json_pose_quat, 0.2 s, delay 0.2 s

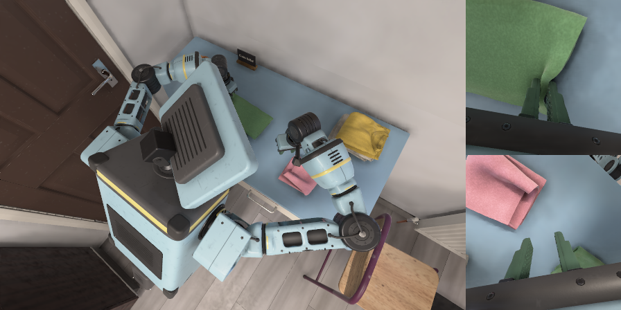R 447 -229 960, 0 14 -99, -70 71 10, 34. L 595 167 836, 1 -11 -99, 9 99 -11, 11. Base. Camera 99 -324 1746, 26 30 -92, 58 -81 -10
{"right": {"position": [0.447, -0.229, 0.960], "rotation": [0.027, -0.376, 0.924, 0.064], "gripper": 0.034}, "left": {"position": [0.595, 0.167, 0.836], "rotation": [0.005, 0.046, 0.997, -0.055], "gripper": 0.011}, "base": [0.000, 0.000, 0.000]}

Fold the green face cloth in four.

{"right": {"position": [0.444, -0.237, 0.961], "rotation": [0.026, -0.375, 0.924, 0.068]}, "left": {"position": [0.593, 0.162, 0.853], "rotation": [0.005, 0.055, 0.998, -0.040], "gripper": 0.009}}
